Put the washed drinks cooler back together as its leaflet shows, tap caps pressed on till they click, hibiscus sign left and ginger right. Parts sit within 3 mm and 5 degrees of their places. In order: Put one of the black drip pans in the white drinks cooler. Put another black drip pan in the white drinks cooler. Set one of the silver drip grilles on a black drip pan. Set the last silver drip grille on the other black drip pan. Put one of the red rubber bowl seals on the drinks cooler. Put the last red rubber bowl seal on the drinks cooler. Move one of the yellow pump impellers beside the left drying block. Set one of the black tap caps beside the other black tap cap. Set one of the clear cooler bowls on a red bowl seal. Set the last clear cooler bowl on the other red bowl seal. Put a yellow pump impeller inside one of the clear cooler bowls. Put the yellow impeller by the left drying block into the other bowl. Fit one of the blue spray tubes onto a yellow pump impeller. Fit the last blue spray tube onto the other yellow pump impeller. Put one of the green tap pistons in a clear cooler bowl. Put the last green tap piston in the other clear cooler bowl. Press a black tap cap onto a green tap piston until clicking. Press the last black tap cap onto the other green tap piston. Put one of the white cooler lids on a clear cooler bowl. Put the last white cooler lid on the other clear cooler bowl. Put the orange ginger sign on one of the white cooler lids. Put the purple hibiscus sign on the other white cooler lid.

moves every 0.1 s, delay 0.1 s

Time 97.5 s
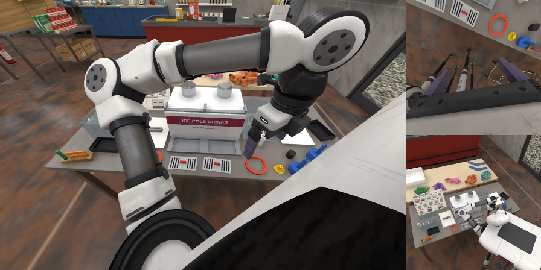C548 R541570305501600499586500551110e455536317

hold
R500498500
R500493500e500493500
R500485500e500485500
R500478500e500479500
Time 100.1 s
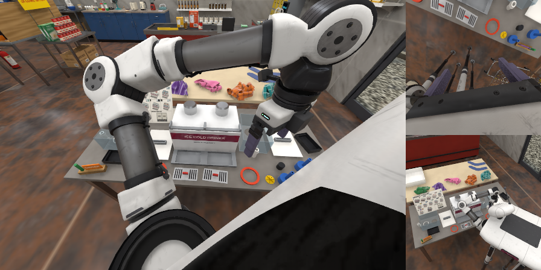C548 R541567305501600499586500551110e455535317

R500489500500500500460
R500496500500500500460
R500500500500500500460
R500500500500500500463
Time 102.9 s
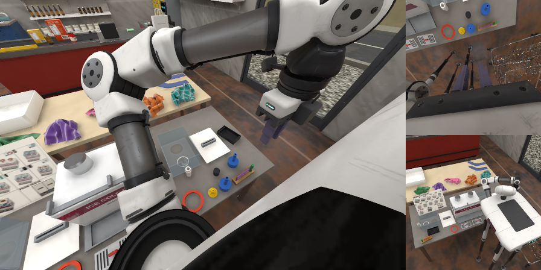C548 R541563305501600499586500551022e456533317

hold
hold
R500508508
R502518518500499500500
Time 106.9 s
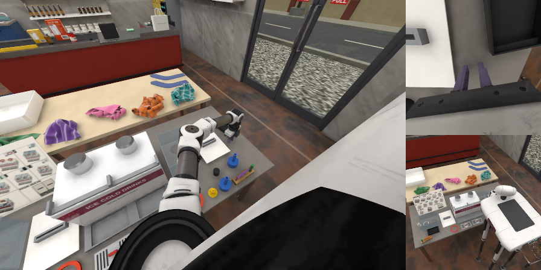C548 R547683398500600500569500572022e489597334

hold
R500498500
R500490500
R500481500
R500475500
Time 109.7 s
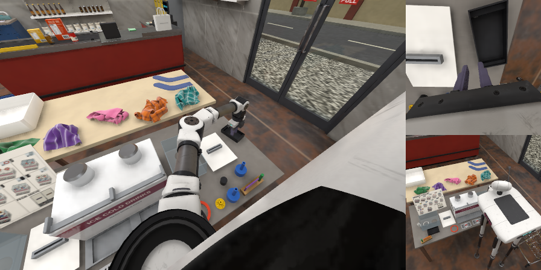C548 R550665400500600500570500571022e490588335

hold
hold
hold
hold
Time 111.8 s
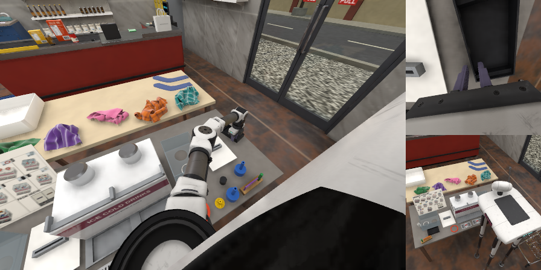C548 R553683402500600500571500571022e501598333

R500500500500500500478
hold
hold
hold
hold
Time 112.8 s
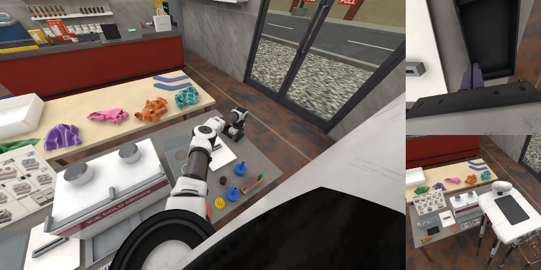C548 R553682402500600500570500571002e500597333

R490455494500490500500
R482450489500487500500
R476450485499485500500
R472454483499486500500
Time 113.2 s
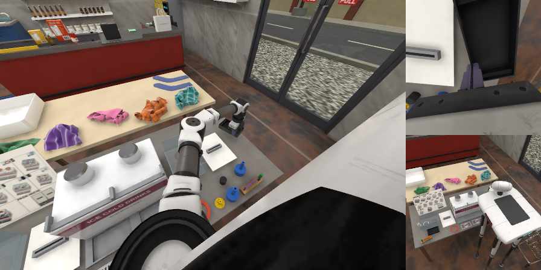C548 R549665400500600501560500580002e488588335

R472460483499488500500
R476469486499491500500
R482478490500495500500
R491489495500498500500
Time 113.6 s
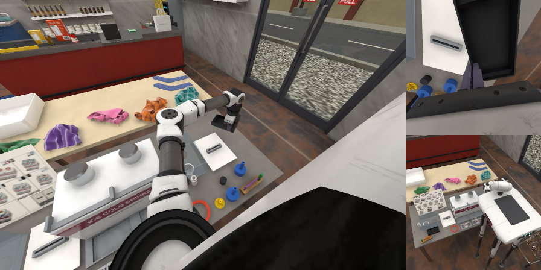C548 R538647394500600500545500589002e471578334

R497496498
hold
hold
B498501500
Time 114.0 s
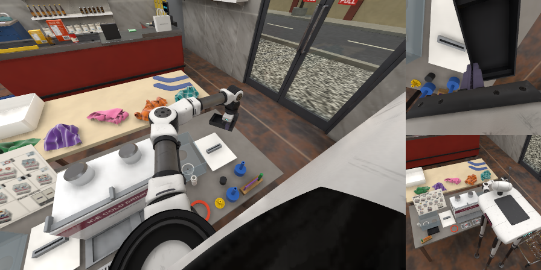C548 R536644392500600500544500590002e468577333

B495506500
B490512500
B484518500
B478524500
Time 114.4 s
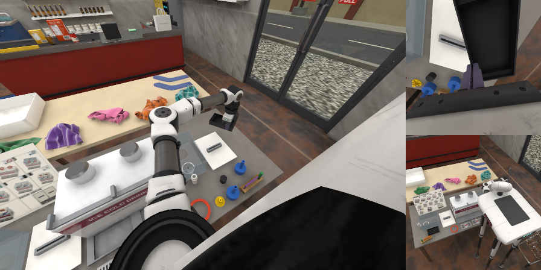C548 R536645392500600500544500590002e468577333

B474530500
R500499499 B470534500
B467537500
B465540500
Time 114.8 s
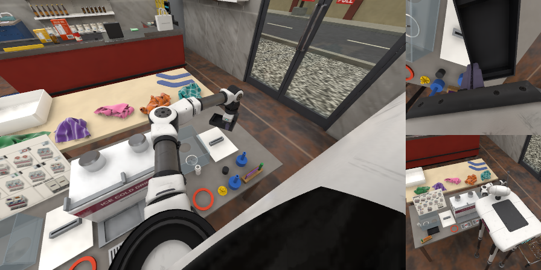C548 R536645392500600500544500590002e468577333

B463542500
B462543500
B462543500
B464542500
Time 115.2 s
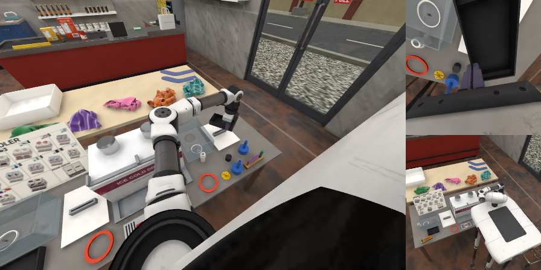C548 R536645392500600500544500590002e468577333

B465540500
B468537500
B471533500
B475528500
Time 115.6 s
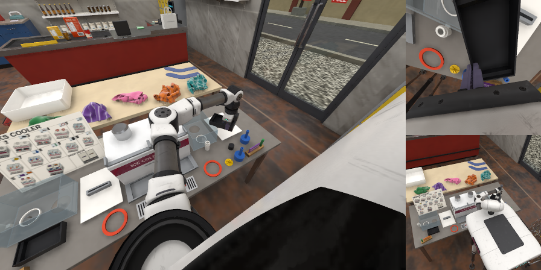C548 R536644392500600500544500590002e467577331

B480523500
B485518499
B490511499
B495505500
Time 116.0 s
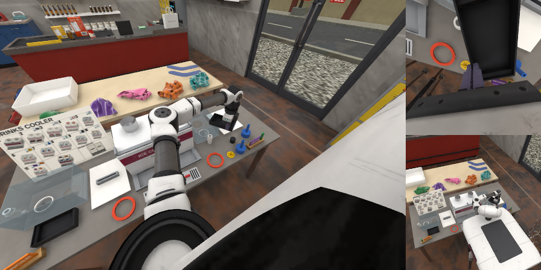C548 R536644392500600500544500590002e468577333

hold
hold
hold
hold
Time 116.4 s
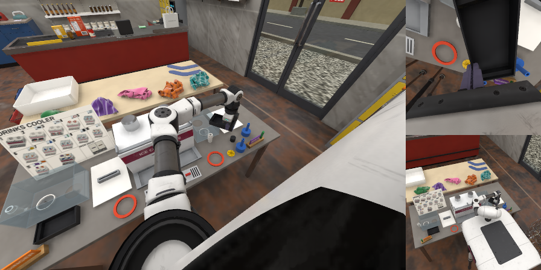C548 R536645392500600500544500590002e468577333

R499492495500498500500
R498486489500496500500
R495488478500494500500
R493497466500492500500
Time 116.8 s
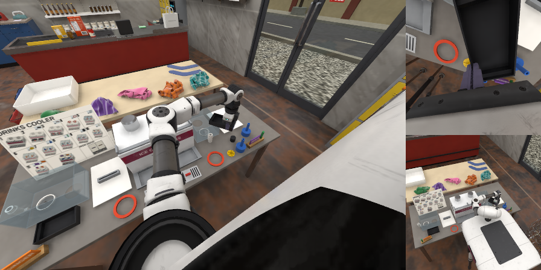C548 R536642390500600500541500591002e466575332

R491507454500488500500
R490514447500484500500
R486518445499481500500
R483520449499480500500
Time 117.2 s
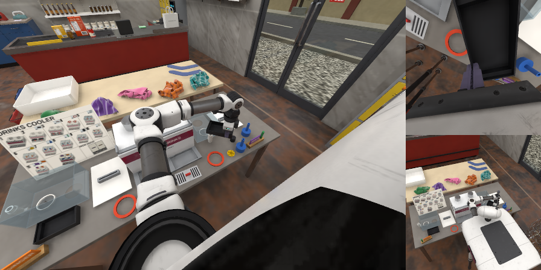C548 R533643373500600501525499597002e454574328

R477520458499481500500
R471520468499482500500
R464519481499482499500
R458519491500481500500
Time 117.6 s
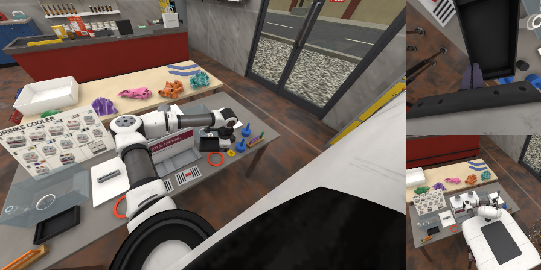C548 R524651355500600500498500600002e441577321

R451519502500480500500e468509473
R447519511500480501500e471512473
R446520516500481500500e475512474
R448521517500482500500
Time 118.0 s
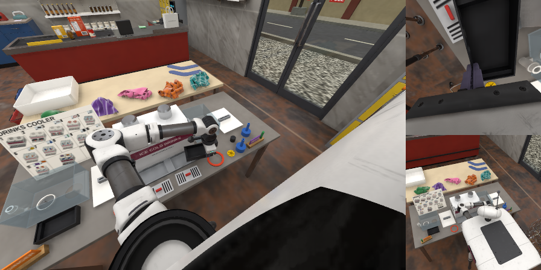C548 R504659355500600500470500595002e428581309

R457523515500486500500
R469526511501490501500
R483526506501494501500
R492524502500497501500
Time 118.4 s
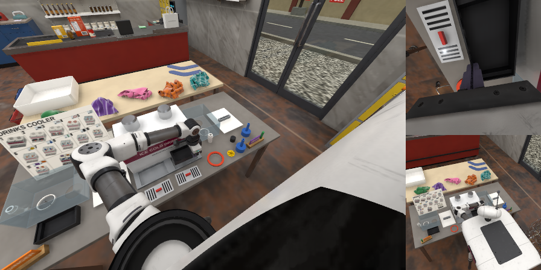C548 R486669361500600500451500587002e422586302

R498514501
R500505500
hold
hold
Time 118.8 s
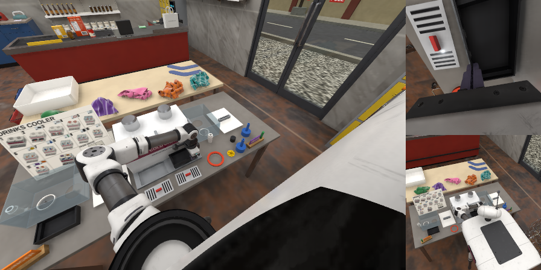C548 R484676361500600500449500586002e422589302

hold
R502501500
R504503501
R504504501
R503504501500499500500
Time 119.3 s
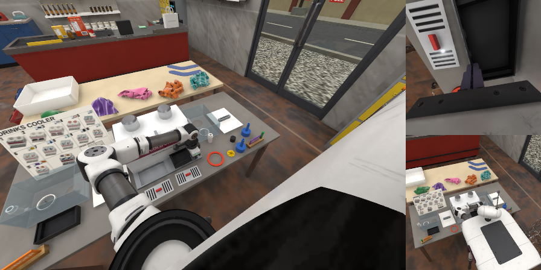C548 R485677361500600500449500586002e423589302

R501505500
R500507500
R500508500
R500508500
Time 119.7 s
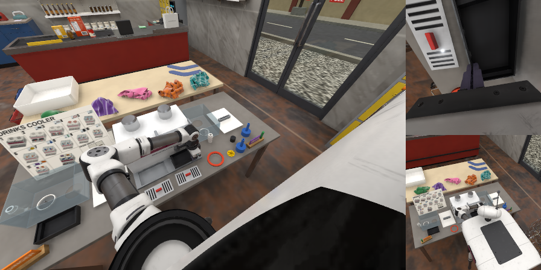C548 R486679362500600500448500585002e423591303

R500505499
hold
R500501500
hold
R500501500500500500520
hold
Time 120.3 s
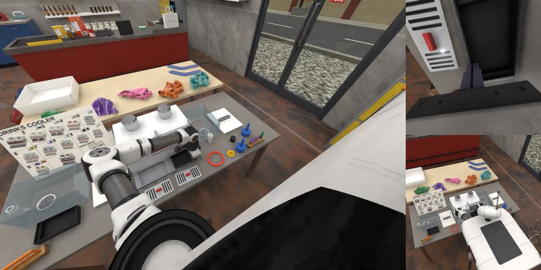C548 R486681361500600499448500585002e424592303

hold
hold
hold
hold
R500498500
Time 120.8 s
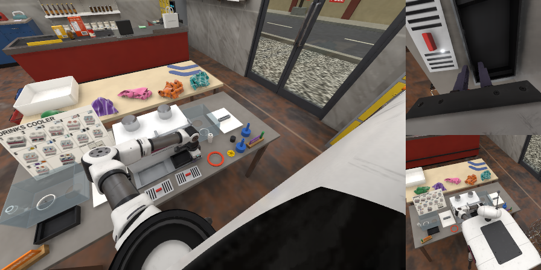C548 R486681361500600500448500585022e424592303

R500489500
R499479500
R495474496
R487476491
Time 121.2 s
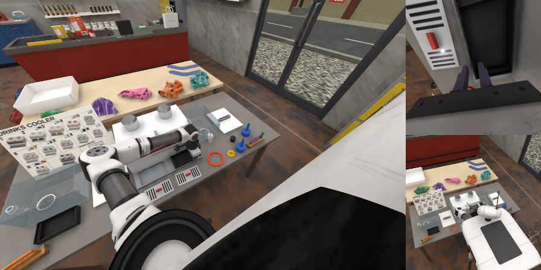C548 R486677361500600500448500585022e423590303

R474482483
R462489476
R452496469
R446500464e472493446
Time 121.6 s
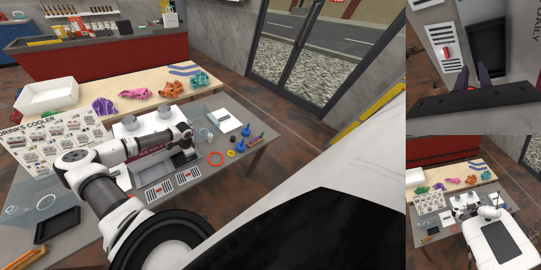C548 R476669355500600500448500585022e415583293

R444502463
R444502463
R444502463
R444502463
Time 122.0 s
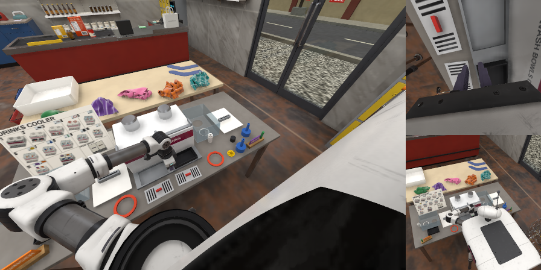C548 R453669340500600500448500585022e405580269

R444503463
R444503464e497493447
R443502464
R443502464
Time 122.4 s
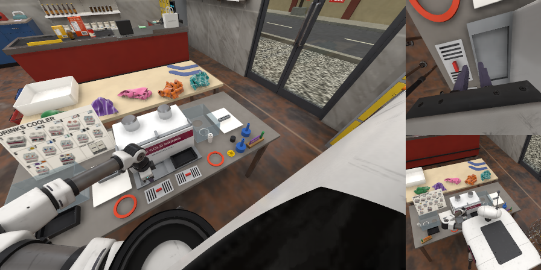C548 R430670325500600501448499585022e402575246

R444501464
R444502464
R444502464
R444502463
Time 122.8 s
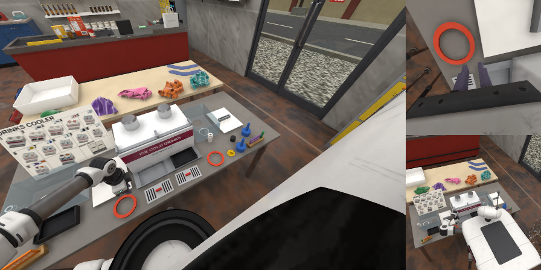C548 R406670309500600501448499585022e404571227

R443502463e507504474
R443502464
R444502464
R444502464
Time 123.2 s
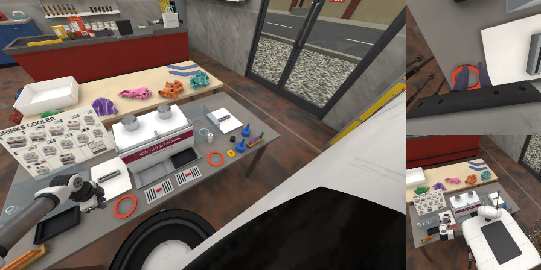C548 R383672294500600501448500585022e407573216

R446501466
R450501469
R461501475
R472501481
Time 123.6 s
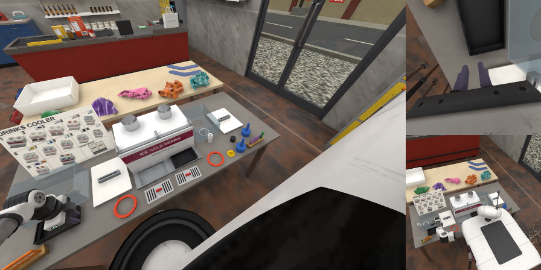C548 R360673279501600501448500585022e408575212

R485500490
R494500497
hold
hold
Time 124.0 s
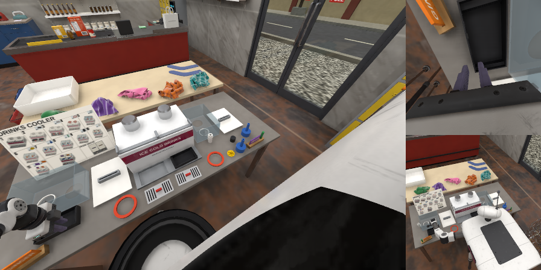C548 R353673274501600501448500585022e408577212

hold
hold
R500509499
R500519499499501500500
R500524499
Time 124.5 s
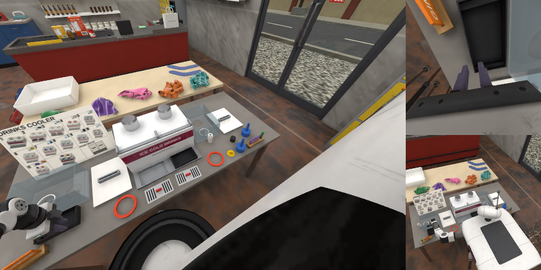C548 R353674274500600501448500585022e408578212

R500521500
R500512500
hold
hold
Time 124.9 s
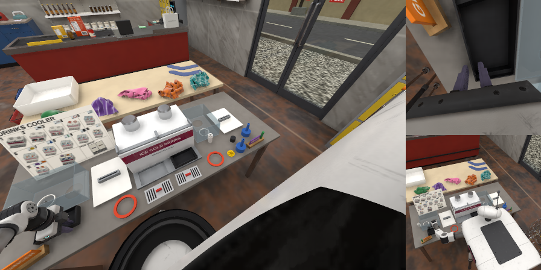C548 R353683274500600500449501586022e407582214

R500500500
R500500500500500500478
hold
R500500500
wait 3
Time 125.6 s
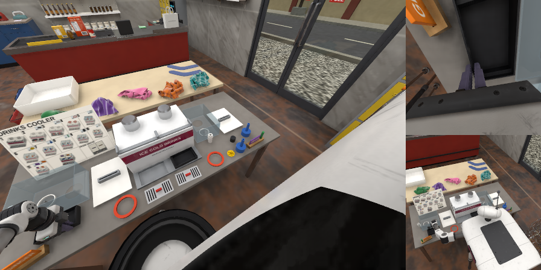C548 R353683274500600500449500586003e407582214

R500498500
R501488500
R504476501
R513467504
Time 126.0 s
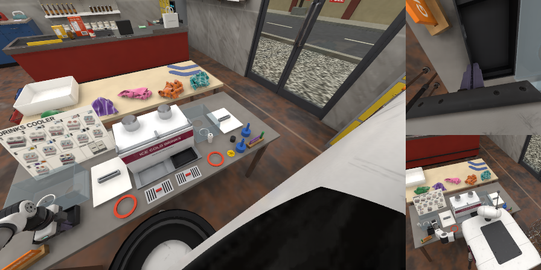C548 R353679274500600500449501586002e408581214

R526466508
R541475511
R553485515
R561494518e505487492
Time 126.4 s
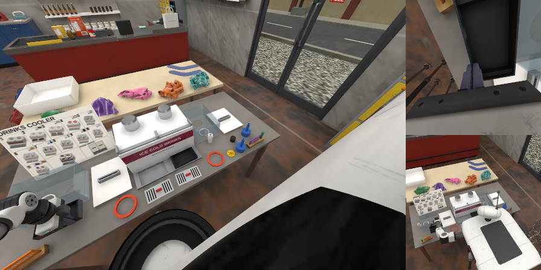C548 R366668278500600500449500586002e410571209

R564498520e503491496
R565500523e500494501
R564500526
R561500532
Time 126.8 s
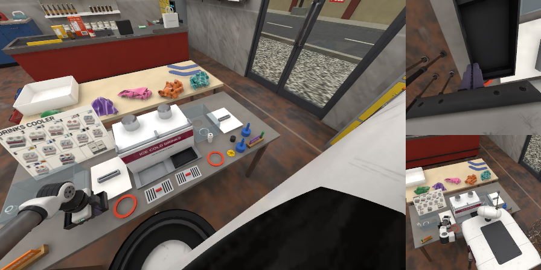C548 R392666287499600500449500586002e411566207

R558500537
R554500541
R551499545501499499500
R547499549
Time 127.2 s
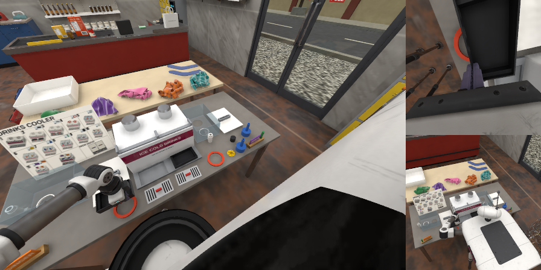C548 R415666303500600499449500586002e406566220

R545499552e490514557
R542501552e494516560
R539503550e499515561
R532509542e502515552
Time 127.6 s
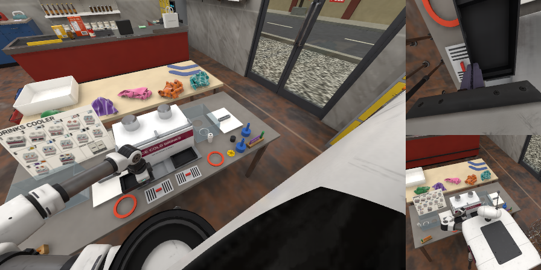C548 R434666324500600500448501585002e402572243

R524515531
R514521517
R506522508
R501515502
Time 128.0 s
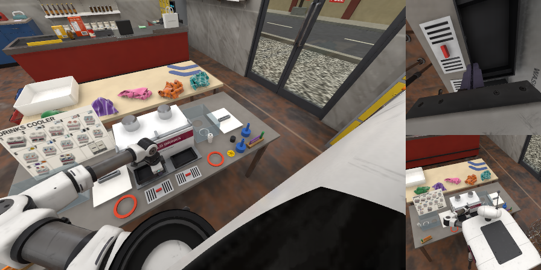C548 R443673335501600500448501585002e403579261

hold
R499500500
hold
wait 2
R501501501500501501500
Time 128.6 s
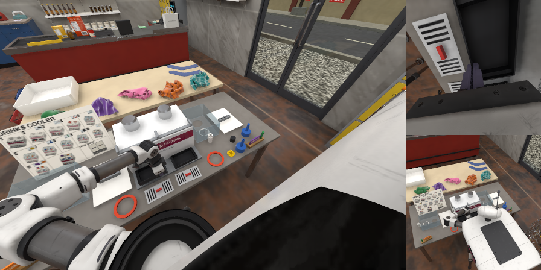C548 R443676335501600500448500585002e403581262

R502502503
R503503504500500501500
R502504503
R501506501
